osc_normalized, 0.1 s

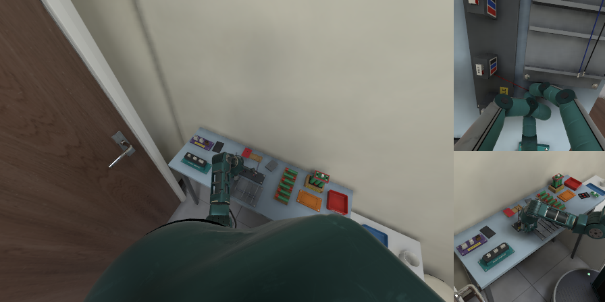R 400 -306 16, 0 -4 -100, -7 100 -4, 10, tips 0 22 123, 8 5 152, -7 4 152. Base. Head -35 55. Camera 89 -41 824, 47 -33 -82, -57 -82 0

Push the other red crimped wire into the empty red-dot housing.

[0.000, 0.000, 0.000, 0.000, 0.000, 0.000, 0.89, 0.000, 0.000, 0.000, 0.000, 0.000, 0.000, 0.000, 0.000, 0.000, 0.000, 0.000, 0.000, 0.000, 0.000]
